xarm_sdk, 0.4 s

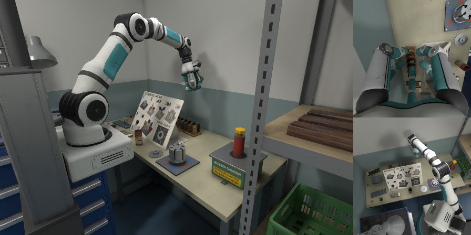R 701 119 326, 8 -27 -96, -46 85 -27, 41, tips 0 -30 147, 26 -9 147, 16 22 146, -16 22 147, -26 -9 147. Base. Camera -102 -642 526, 62 71 -33, 75 -66 -2
arm.set_servo_cartesian([700.7, 119.3, 326.4, -164.2, -3.4, -152.5])
arm.set_gripper_position(218)
arm.move_thumb(0.0, -30.4, 146.7)
arm.move_index(26.1, -8.6, 147.1)
arm.move_middle(15.8, 22.3, 146.3)
arm.move_ring(-15.8, 22.1, 146.8)
arm.move_little(-26.3, -8.7, 146.8)
base.move(0.0, 0.0, 0.0)

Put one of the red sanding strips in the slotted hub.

arm.set_servo_cartesian([725.3, 136.8, 277.2, -174.7, -3.2, -138.5])
arm.set_gripper_position(115)
arm.move_thumb(0.0, -19.5, 143.0)
arm.move_index(12.0, -3.6, 140.7)
arm.move_middle(7.6, 11.1, 140.4)
arm.move_ring(-7.6, 10.5, 140.4)
arm.move_little(-12.8, -3.8, 140.4)
base.move(-0.1, 0.0, 0.0)
